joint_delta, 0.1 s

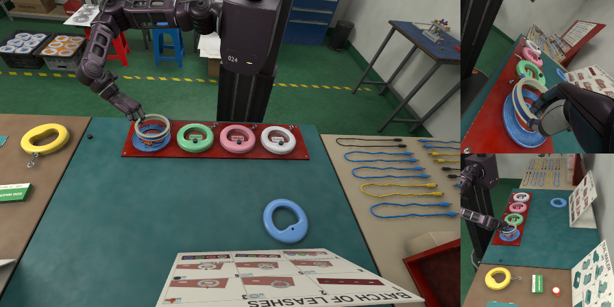R joints 59 81 -78 97 130 -65 -91, 371 -303 77, 1 13 -99, 1 99 13, 6, tips 13 30 104, 21 49 106, 5 49 106, -9 35 47, -18 35 43. Torso joints 649. Base. Camera 864 138 648, -63 -11 -77, -28 95 10

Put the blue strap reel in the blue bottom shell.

R489468492448500497472494t501512496i498493497m500494497r500500500l500500500 B500500500
